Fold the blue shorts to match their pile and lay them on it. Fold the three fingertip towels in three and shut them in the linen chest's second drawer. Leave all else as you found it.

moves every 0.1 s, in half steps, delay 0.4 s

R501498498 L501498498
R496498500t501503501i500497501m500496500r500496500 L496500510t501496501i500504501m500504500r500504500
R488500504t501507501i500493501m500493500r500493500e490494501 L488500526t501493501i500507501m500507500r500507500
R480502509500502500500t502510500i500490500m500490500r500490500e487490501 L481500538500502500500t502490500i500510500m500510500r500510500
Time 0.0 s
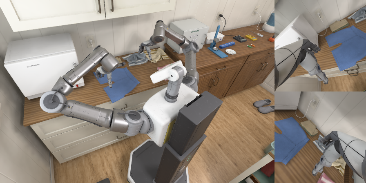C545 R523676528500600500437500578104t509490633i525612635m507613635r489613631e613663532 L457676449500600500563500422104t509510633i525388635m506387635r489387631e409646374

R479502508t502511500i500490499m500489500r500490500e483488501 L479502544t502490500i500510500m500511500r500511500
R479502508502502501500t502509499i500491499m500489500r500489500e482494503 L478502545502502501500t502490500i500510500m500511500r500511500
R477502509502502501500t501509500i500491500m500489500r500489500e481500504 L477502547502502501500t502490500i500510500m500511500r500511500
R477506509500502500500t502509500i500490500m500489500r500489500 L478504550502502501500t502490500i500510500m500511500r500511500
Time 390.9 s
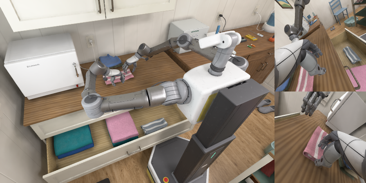C545 R492722531487599495409486462050t513518634i525583635m507583635r489584631e596642518 L472709479512599507417514447049t513482634i525417635m507417635r489416631e452660381

R507510500
R506508499
hold
Ri500498501
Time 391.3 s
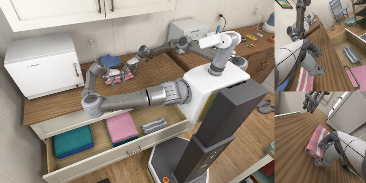C545 R493726531487599495409486462050t513518634i525584635m507584635r489584631e596645518 L472709480512599507417514447049t513482634i525417635m507417635r489416631e453660381

Rt500501500m499498500r500498500
R502508497499500502500t501504500i500495500m500495500r500495500
R500506496i500494499
R500508496499500502500i500494499m500495500r500495500
R499508494i500495500m500495500r500495500
R499508494498500503500i500496500r500495500
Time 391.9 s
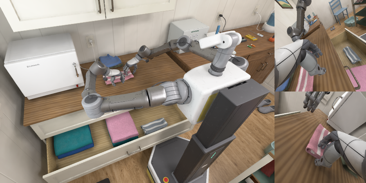C545 R493726532487599495409486462049t513519634i525584636m506584635r489583631e596645518 L473709480512599507417514447049t513482634i525417635m507417635r489416631e453660382

Rt501504500i500496500m500495500r500495500
R499508497i500495500m500496500r500495500
R498508496501500503500m500495500r500495500
R499508494500500504500t501505500i500495500m500495500r500495500
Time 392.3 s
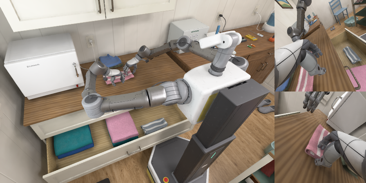C545 R492726531486599494409485462042t514520634i525578635m507578635r489577631e596646518 L473709480512599507417514447049t513482634i525417635m507417635r489416631e453660382

R499508494i500495500m500496500r500495500
Ri500495500m500495500r500495500
R499508494498500503500t501505500i500494500m500495500r500494500
R499508494i500494500m500495500r500494500
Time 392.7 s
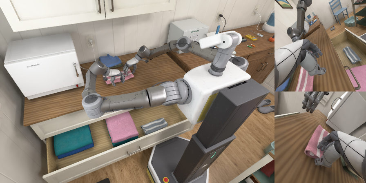C545 R492726531485599494409484462037t514521634i525574635m507574635r489572631e596646518 L473709480512599507417514447049t513482634i525417635m507417635r489416631e453660382

R500508496t501505500i500494500m500495500r500494500
Rt501505500i500493499m500495500r500494500
R502508497t501506500i500493499m500495500r500494499
R504508498t501506500i500493499m500495500r500493499
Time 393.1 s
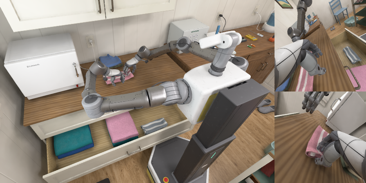C545 R491726530484598494409482462030t514523634i525569636m507569635r489566632e596647518 L473709480512599507417514447049t513482634i525417635m507417635r489416631e453660382

Rt501506500i500494500m500495500r500494499
Rt501506500i500499500m500495500r500494500
Rt501507500m499499500
Rt501507500
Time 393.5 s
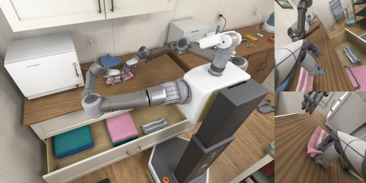C545 R490726530483598493409481462020t515528634i525563636m507564635r489559632e595648518 L472709480512599507417514447049t513482634i525417635m507417635r489416631e453660382

Rt501508499
Rt502509499
Rt501507499i500496499r500502499
Rt501511497i499493498m500497499
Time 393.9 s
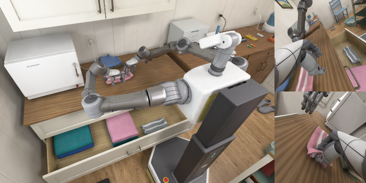C545 R490726530482598493409481462014t515531635i525562636m507562636r489554632e596648518 L473709480512599507417514447049t513482634i525417635m507417635r489416631e452660382

R506508499500500500500t502515495i499490497m500495498r500500499
Rt502516495i498490497
Rt501514496m500495498
Rt501514496
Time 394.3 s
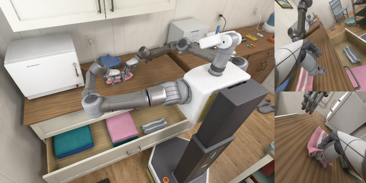C545 R490726530482598493409481462012t516535635i525562636m506562636r489555632e596648518 L473709480512599507417514447049t513482634i525417635m507417635r489416631e453660382

Rt501513496
Rt501514496 L502498501
R509504501t501514496 L507498512
R513500501t501514496 L514500523
R518496505t501513495m499494498 L516500531
R520492506t501513495i499490496 L516500534
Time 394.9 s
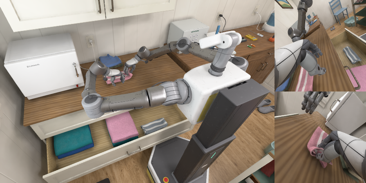C545 R490726530482598493409480462008t516538634i525561636m507562635r489555631e596648518 L473709480512599507417514447049t513482634i525417635m507417635r489416631e453660382

R522492507t501513495 L515500536
R525492509t501513496 L515500540
R530494509t501513496m500495498 L513502544
R535494513t501513496i498492497 L510504544502502501500
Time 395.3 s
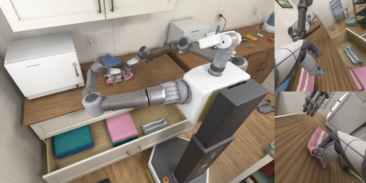C545 R492725531482598493409481462007t517539634i525561636m506562635r489555632e598646520 L475709485512599507417514447049t513482634i525417635m507417635r489416631e453662388

R538494515t501513496 L509504546
R540496516t501513496 L507504549502502501500
R542498515t501513496 L505504548
R542498515t501513496 L506506546500502500500
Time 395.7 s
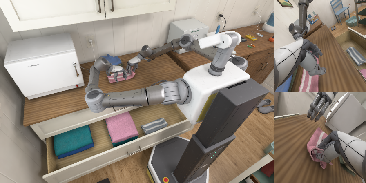C545 R496724533482598493409481462006t517538634i525560635m506561635r489555631e602644522 L477710493512599507417514447049t513482634i525417635m507417635r489416631e453665395

R541496517t501513496 L504508545
R541498517t501513496 L501510543502502501500
R540500516t501513496 L500512540
R538500515t501513496 L501514539
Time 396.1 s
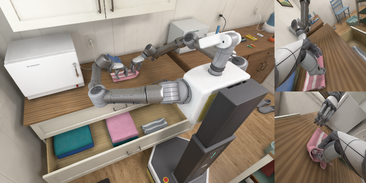C545 R504723536482598493409481462006t517538634i525560635m506561635r489555631e609641527 L478712504512599507416514448049t513482634i525417635m507417635r489416631e455667406

R536500514t501513496 L501516536
R535500513t501513496 L500518533
R533502512t501513496 L500516531
R530502512t501513496 L498516525
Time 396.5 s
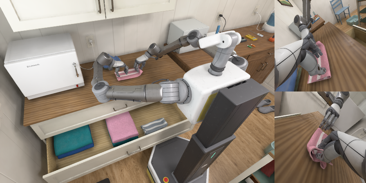C545 R513723540482598493409481462006t517538634i525560635m506561635r489555631e617640530 L478714514513599507415514450049t513482634i525417635m507417635r489416631e458669417

R518500505t501513496 L500508514
Rt501513496
Rt501513496
R503500499t501513496
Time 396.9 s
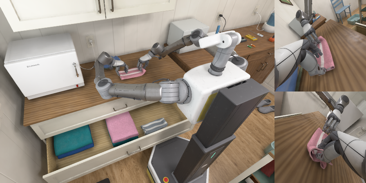C545 R521724544482598493409481462006t517538634i525560635m506561635r489555631e624639533 L477719523513599507415514450049t513482634i525417635m507417635r489416631e462672427

Rt501513496 L503498499
Rt501513496
R504498498t501513496
Rt501513496
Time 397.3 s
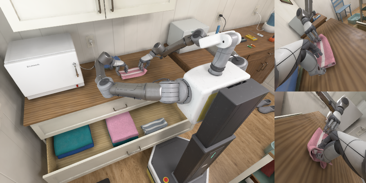C545 R522724544482598493409481462006t517538634i525560635m506561635r489555631e625639533 L477720524512599507415514450049t513482634i525417635m507417635r489416631e462672428

R504498498t501513496
Rt501513496
Rt501513496
Rt501513496
Rt501513496 L503502499
Rt501513496 L504510500
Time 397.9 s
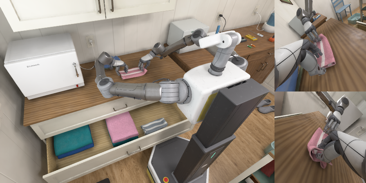C545 R522724544482598493409481462006t517538634i525560635m506561635r489555631e625639533 L477720524512599507415514449049t513482634i525417635m507417635r489416631e462672428

Rt501513496 L505518503
Rt501513496 L503520502
Rt501513496 L503518502
Rt501513496 L505518503
Rt501513496 L505514503
Rt501513496
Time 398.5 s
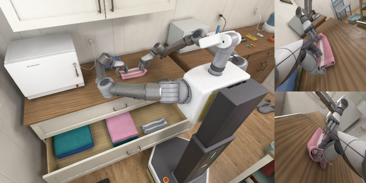C545 R522724544482598493409481462006t517538634i525560635m506561635r489555631e625639533 L477722525512599507415514449049t513482634i525417635m507417635r489416631e463673428

Rt501513496 L503508499
Rt501513496
Rt501513496 Lm500499500
Rt501513496 L504508500t501497500i500503500m500503500r500503500
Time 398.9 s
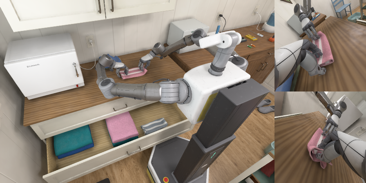C545 R522724544482598493409481462006t517538634i525560635m506561635r489555631e625639533 L477726525512599507415514449049t513482634i525417635m507417635r489416631e464675429

Rt501513496 L506508502501500498500t501495500i500505500m500505500r500505500
R500500500t501513496 L508508503
Rt501513496 L508508503502500497500i500505500m500505500r500505500
R501500498t501513496 L508508503t501495500i500505500m500505500r500505500
Rt501513496 L509508501i500504500m500505500
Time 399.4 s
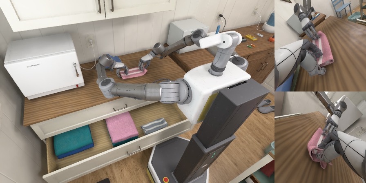C545 R522724544482598493409481462006t517538634i525560635m506561635r489554631e625640533 L477726525512599507415514449048t513482634i525418635m507418635r489417631e464675430

Rt501513496 L509508501500500496500t501495500i499505500m500505500r500504500
R501498498t501513496 L509508501t501495500i499505500m500505500r500504500
R499498497t501513496 L509508501t501494500i500505500m500505500r500504500
Rt501513496 L509508501502500497500i500505500m500505500r500504500
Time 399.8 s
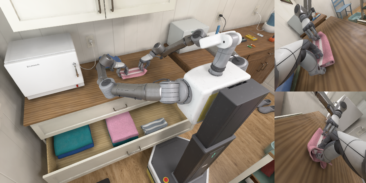C545 R522724544482598493409481462006t517538634i525560635m506561635r489554631e624640533 L479726526513599508415515449040t513480634i525424635m507424635r489425631e465675430

R500500500t501513496 L509508501t501494500i500505500m500505500r500504500
R500500500t501513496 L509508501t501494500i500505500m500505500r500504500
Rt501513496 L511508502501500498500t501494500i500505500m500505500r500504500
R501500498t501513496 L509508501502500497500t501493500i500506500m500505500r500504500
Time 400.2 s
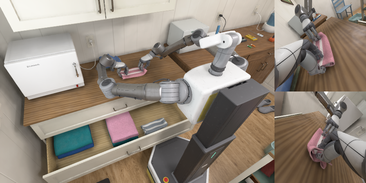C545 R521724544482598493409481462006t517538634i525560635m506561635r489554631e624639533 L480726527515599509415517449032t514478634i525429635m507429635r489429631e465676430

Rt501513496 L507508500t501493500i500506500m500505500r500504500
Rt501513496 Lt501493500i500506500m500505500r500504500
Rt501513496 Lt501493500i500507500m500505500r500504500
Rt501513496 L504508498t501493500i500507500m500506500r500504500
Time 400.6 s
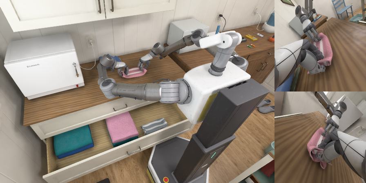C545 R521724544482598493409481462006t517538634i525560635m506561635r489554631e624640533 L481726528516598510416518449024t514474635i525434636m507434635r489434631e465676430

Rt501513496 Lt501492499i499503499m500501499r500505500
Rt501513496 Li499506498m499503499r500506500
Rt501513496 Lt502486497i498509497m499505498r500509500
Rt501513496 Lt502482495i498512496m499507498
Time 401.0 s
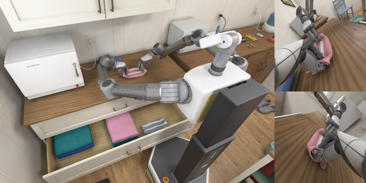C545 R521724544482598493409481462006t517538634i525560635m506561635r489554631e624640533 L481725528517598510416520450014t515469635i526440637m507438636r489439631e466677430

Rt501513496 Lt502481495i498513496
Rt501513496 Lt502483495
Rt501513496 Lt502484495
Rt501513496 Lt502483495m500505498
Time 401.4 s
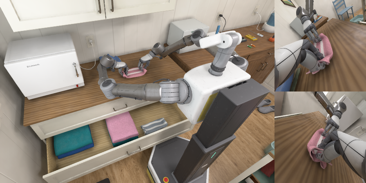C545 R521724544482598493409481462006t517538634i525560635m506561635r489554631e624640533 L481725528517598510416520450010t516466635i525441637m506440636r489446632e466677430

Rt501513496 Lt502483495
R499498497t501513496 Lt502483495
Rt501513496 Lt502483495
Rt501513496 Lt502483495
Rt501513496 Lt502483495
Rt501513496 Lt502483495
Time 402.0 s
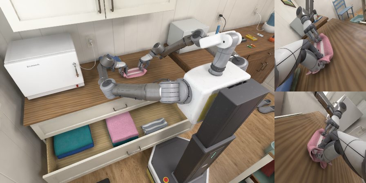C545 R521724544482598493409481462006t517538634i525560635m506561635r489554631e624640533 L481725528517598510416520450008t516465635i526441637m506441635r489447632e466677430

Rt501513496 L502506494t502483495
R503490499t501513496 L502494494t502483495
R503478499t501513496 L502478494t502483495i497512496e500498504
R504470498t501513496 L503466492t502483495
R506470494t501513496 L504462490t502483495
R506472483t501513496 L503462481499500502500t502483495m500504499
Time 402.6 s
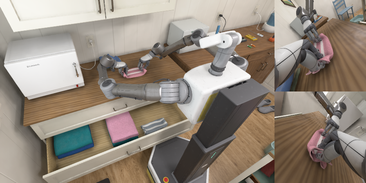C545 R521724544482598493409481462006t517538634i525560635m506561635r489554631e624639533 L481725528517598510416520450008t516465635i526441637m507442635r489447632e465677430

R504472472t501513496 L503468469t502483495i497512496
R502472456499500497500t501513496 L503472454499498502500t502483495
R501476446t501513496 L502476444t502483495m500504498
R502480442t501513496 L503478440t502482495
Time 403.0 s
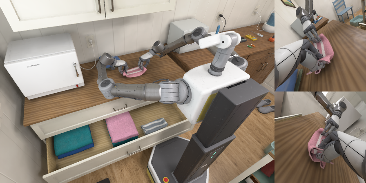C545 R521719543482598493409481462006t517538634i525560636m506561635r489554631e625635533 L481720527517598510416519449007t516465635i526442637m506442635r489448632e464675429

R503484443501500498500t501513496 L504484441t502482495m499504498
R506488447t501513496 L504488446499498502500t502482495
R506490449t501513496 L506490447t502482495
R506490449500500500500t501513496 L506490449t502482495i497512496
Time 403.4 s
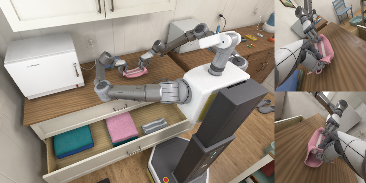C545 R521714535484598493409482462006t517538634i525560636m506561635r489554631e626628533 L481714518515598510416518449007t516465635i526443637m507443635r489448632e459672419

R505492451t501513496 L506490449498502499500t502482495
R506494454501502498500t501513496 L507494452t502482495
R506496457t501513496 L505496456497500501500t502482495
R507496459t501513496 L505496458t502482495
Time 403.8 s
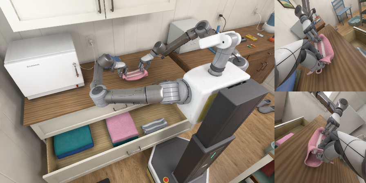C545 R521711522484599494409483463006t517538634i525560636m506561635r489554631e627622532 L482711504514599510416517448006t516465635i526443637m506443635r489448632e455669403

R506496464t501513496 L506496464t502482495m500505499
R505498477t501513496 L505496477t502482494m500505498
Rt501513496 L504498490t502482494
Rt501513496 Lt502481495m500505498
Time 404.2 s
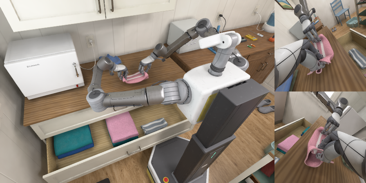C545 R522710512485599495408484463006t517538634i525560636m506561635r489554631e627620531 L482710494514599508416516448006t516465635i525443637m506443635r489448632e453666394

Rt501513496 Lt502481495
Rt501513496 Lt502481495
Rt501513496 Lt502481494
R504496498t501513496 L502498497t502481494i497513495
